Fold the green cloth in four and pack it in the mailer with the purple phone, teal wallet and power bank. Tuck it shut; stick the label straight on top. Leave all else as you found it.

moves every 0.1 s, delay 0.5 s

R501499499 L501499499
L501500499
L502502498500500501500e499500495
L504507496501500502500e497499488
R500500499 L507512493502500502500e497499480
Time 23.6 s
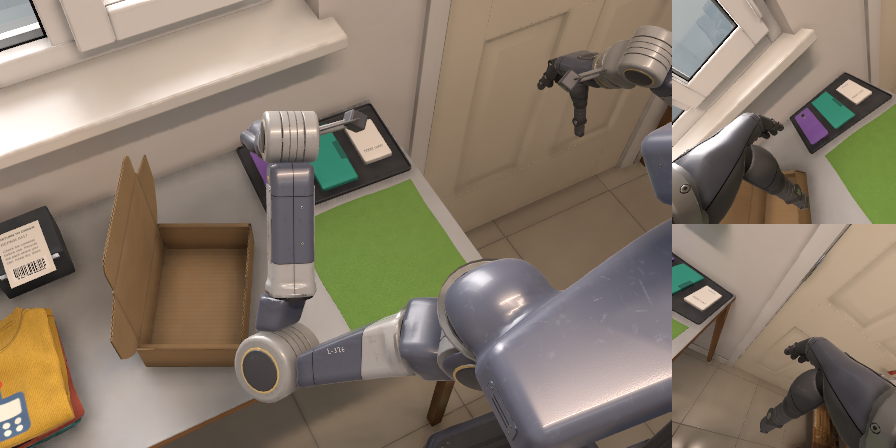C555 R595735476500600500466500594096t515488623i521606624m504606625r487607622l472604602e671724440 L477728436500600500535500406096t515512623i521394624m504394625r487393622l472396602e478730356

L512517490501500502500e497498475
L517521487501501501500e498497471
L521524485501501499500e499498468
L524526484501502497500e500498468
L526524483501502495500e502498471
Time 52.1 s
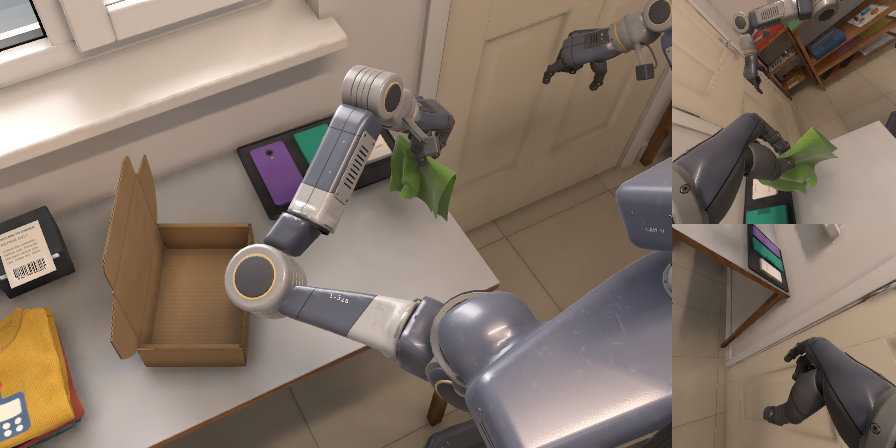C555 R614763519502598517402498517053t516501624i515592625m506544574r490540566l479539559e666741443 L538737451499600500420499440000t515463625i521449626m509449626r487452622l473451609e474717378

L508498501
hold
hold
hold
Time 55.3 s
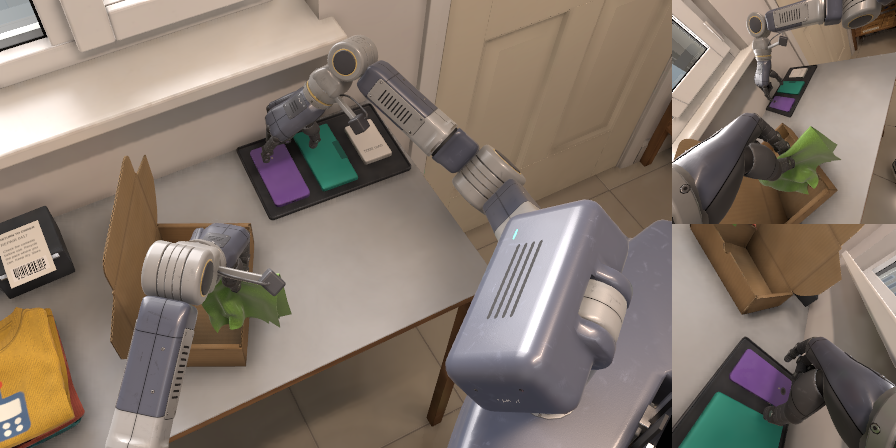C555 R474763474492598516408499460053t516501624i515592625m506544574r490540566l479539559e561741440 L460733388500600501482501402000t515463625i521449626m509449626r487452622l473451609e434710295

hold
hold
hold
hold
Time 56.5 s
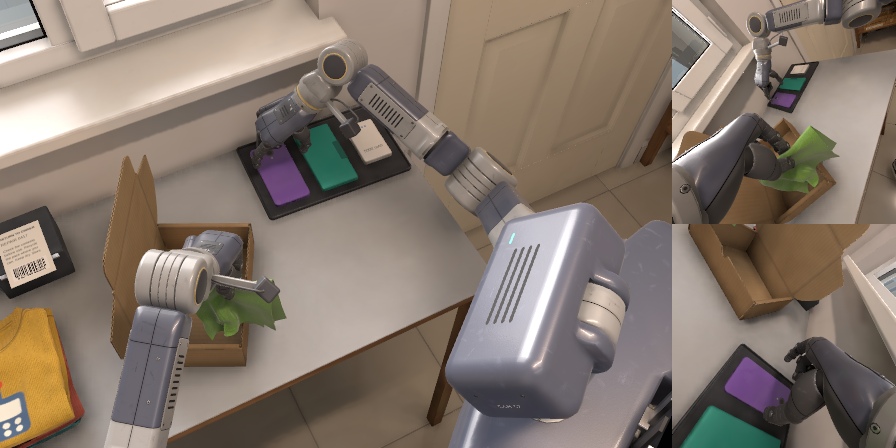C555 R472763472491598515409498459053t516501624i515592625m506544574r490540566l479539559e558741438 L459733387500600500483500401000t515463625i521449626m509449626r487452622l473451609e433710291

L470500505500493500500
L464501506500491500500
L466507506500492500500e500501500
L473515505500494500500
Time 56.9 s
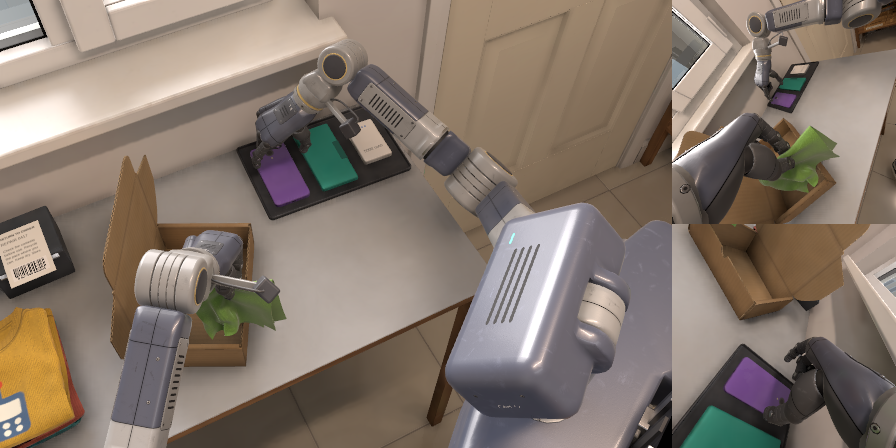C555 R472763472491598515409498459053t516501624i515592625m506544574r490540566l479539559e558741438 L459733387500600500483500401000t515463625i521449626m509449626r487452622l473451609e433710291

L484524502500496500500
L495530500
L500532499
L501532499e502516496
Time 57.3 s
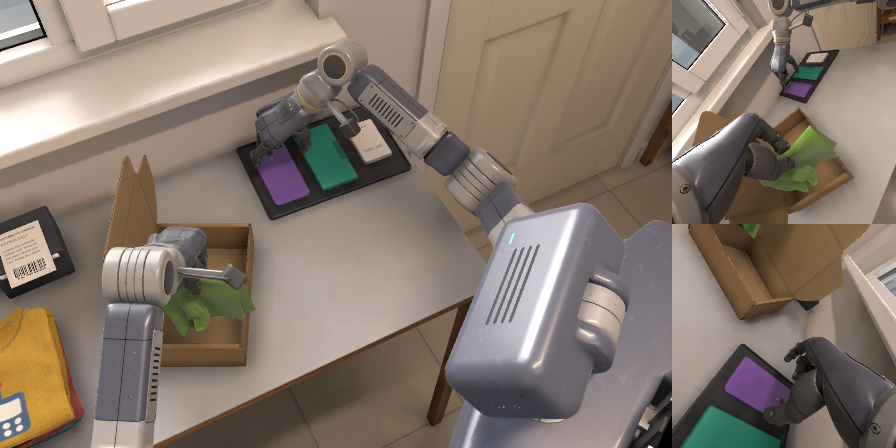C555 R472763472491598515409498459053t516501624i515592625m506544574r490540566l479539559e558741438 L445734389500600500495500400000t515463625i521449626m509449626r487452622l473451609e434710291

L501531502e502513500
L500529506499499501500
L500524512497499501500
L501519517497500500500
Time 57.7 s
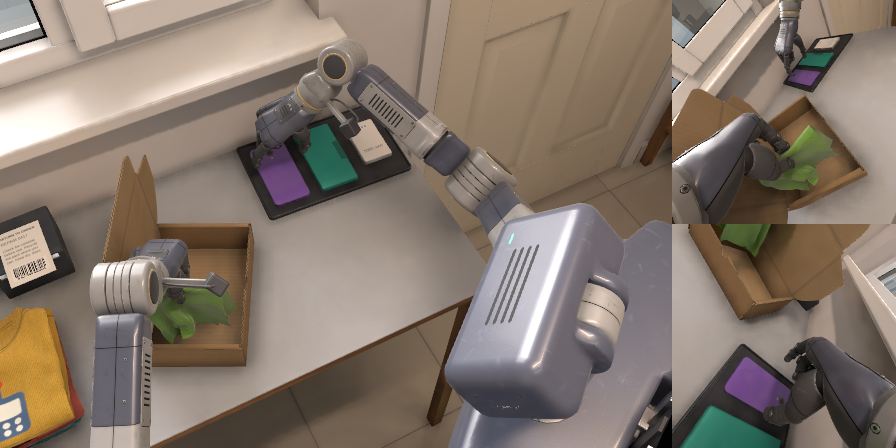C555 R472763472491598515409498459053t516501624i515592625m506544574r490540566l479539559e558741439 L439746391501600500499500400000t515463625i521449626m509449626r487452622l473451609e434715290

L502517519497500500500
L501517519496500500500
L500516520496500500500
L501516520496500500500
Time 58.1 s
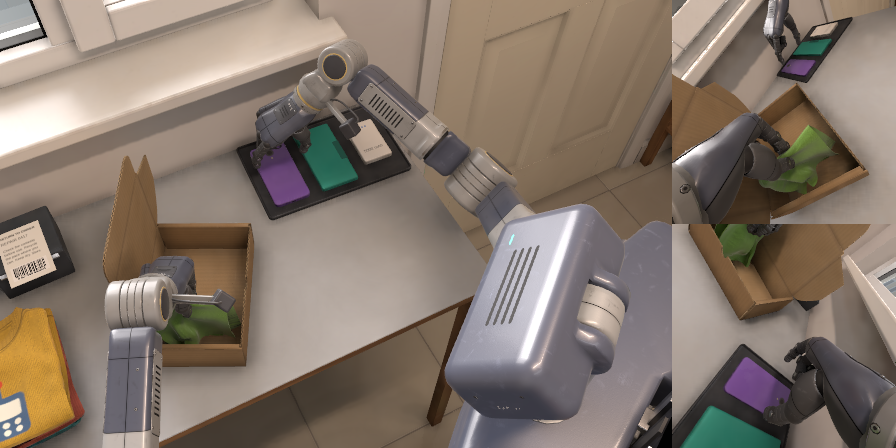C555 R472763472491598515409498459053t516501624i515592625m506544574r490540566l479539559e558741439 L439759393500600498500498400000t515463625i521449626m509449626r487452622l473451609e435722290

L501514520496500501500
L501513519497500501500e508496526
L501512519497500500500
L500510518497500500500
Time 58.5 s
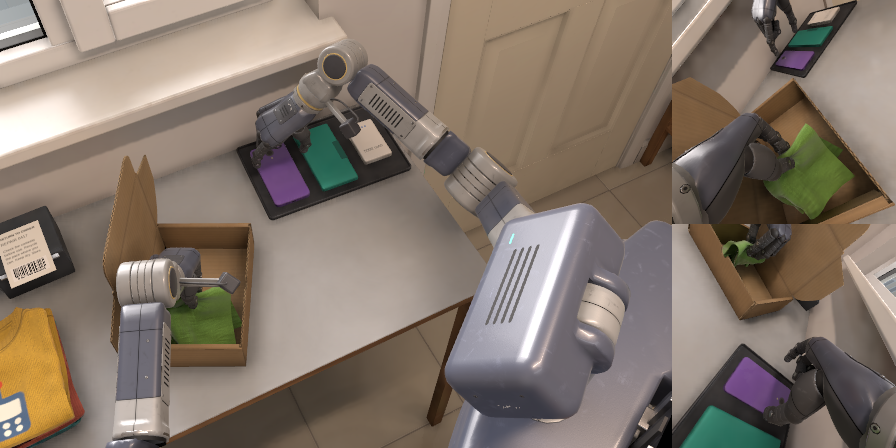C555 R472763472491598515409498459053t516501624i515592625m506544574r490540566l479539559e558741439 L439767401500600492500492400000t515463625i521449626m509449626r487452622l473451609e436723301

L501508515
L501505511499500501500i498521490
L500503505t503471487i499513494m496507495r500496500l499496500
L500500501t501491496i500498499m496497498r500489501l499491501
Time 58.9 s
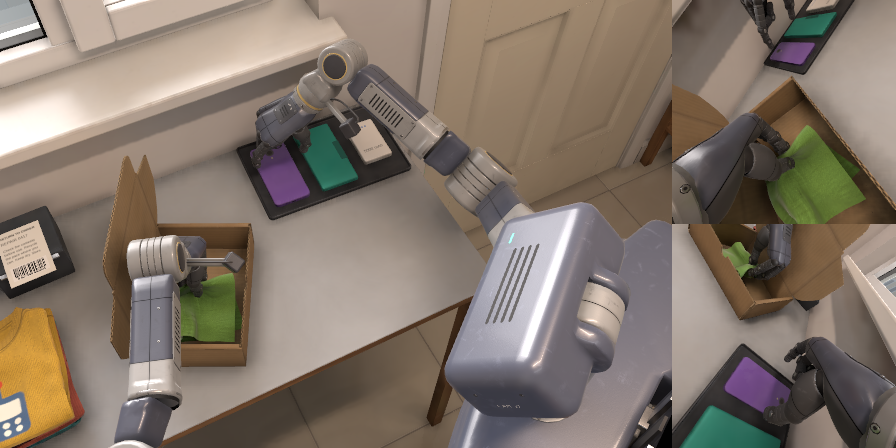C555 R472763472491598515409498459053t516501624i515592625m506544574r490540566l479539559e558741439 L439774410500599486500486401000t515463625i521449626m509449626r487452622l473451609e440723313

Lt500506499i500491499m497489499r500485501l499485500
Lt500510499i499486499m498487499r500490500l500488500
Lt500512500i499487499m499488499r500492499l501494499
Lt500507500i500493500m499495500r500495499l501495500
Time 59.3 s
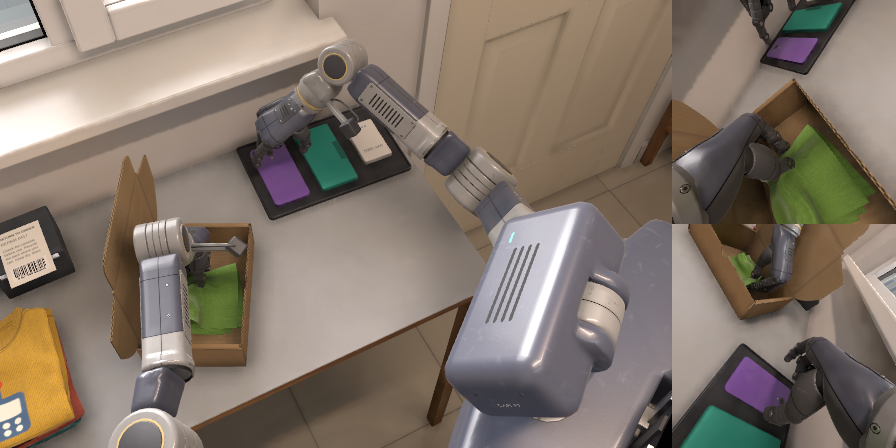C555 R472763472491598515409498459053t516501624i515592625m506544574r490540566l479539559e558741438 L439777417500598482499482402000t515463625i521449626m509449627r487452622l473451609e444722322

Lt500501500i500499500
Li500502501m500502501
hold
hold
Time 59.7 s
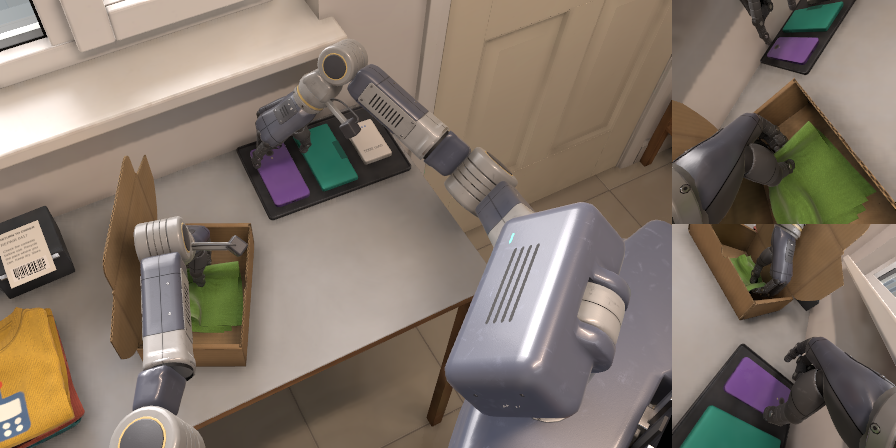C555 R472763472491598515409498459053t516501624i515592625m506544574r490540566l479539559e558741438 L439778417499598483499483402015t515468624i521438625m504437625r487439622l472437609e444722323

hold
R499507502 L500498502503500500500t500503501i500497500m500497500r500498500l500497500
R497515506 L500495505506500500500
R497520508 L501494505508500500500r500498500
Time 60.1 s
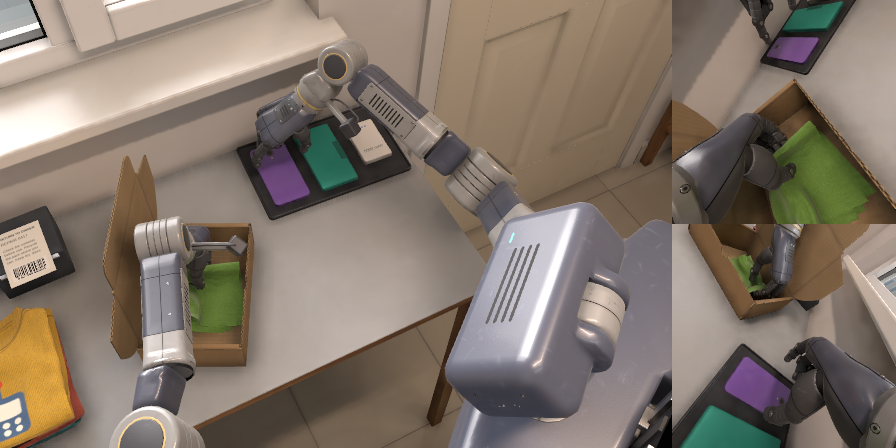C555 R472763472491598515409498459053t516501624i515592625m506544574r490540566l479539559e558741438 L439778417499599483500483401022t515471624i521435625m504435625r487435622l473433610e444722323

R497521508 L501492504508500500500
R497519505 L501485501506500499500
R499515502 L502478497504500499500
R500514500 L503469492503500500500
R500513499 L502463486503500500500t500493500i500505500m500505500r500505500l500504500e490484486
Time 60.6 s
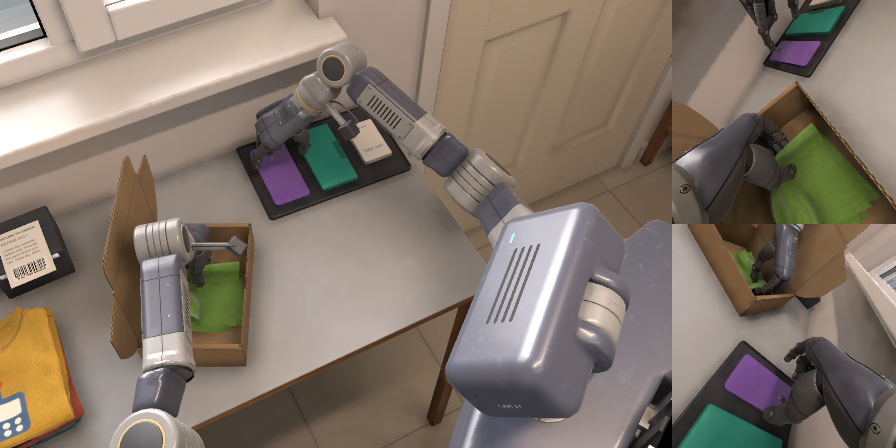C555 R471767474491598515409498459053t516501624i515592625m506544574r490540566l479539559e557741438 L439777419499599487500487401025t515473625i521433626m504433626r487433622l473431610e444723322

R500510498 L501464475504500500500i500506500m500506500l500505500
R501507498t500507500i500495500 L500470463505500500500t500493500i500506500r500506500l500506500
Ri500494500 L498479453505500500500t500494500i500507500m500506500r500506500l500506500
Ri500494500 L497488448505500500500t500494500i500506500m500506500r500506500l500506500
